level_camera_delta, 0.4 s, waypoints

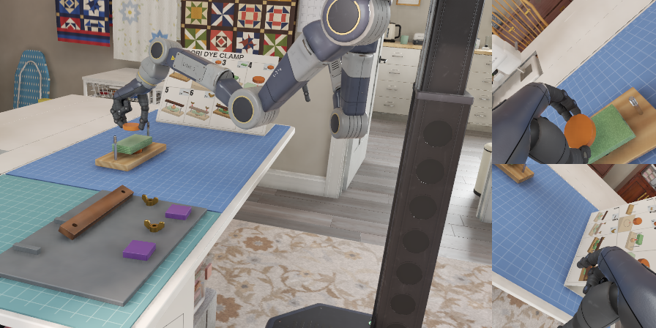R 163 272 1505, 0 100 0, -96 0 28, 72, tips 15 -12 123, 15 105 124, 6 43 75, -9 41 66, -21 39 60. L -298 331 1250, 0 100 0, 94 0 -34, 42, tips 15 -18 124, 24 -75 126, 6 -75 125, -10 -43 55, -22 -42 51. Base. Camera 435, 2 32 95, 100 -6 0

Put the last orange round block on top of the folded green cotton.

R500500500500500500501t500500500i500500501m500501500l500500500 L502530500500500500485t501486498i499508499m500507498r500501500l501500500 B500500500
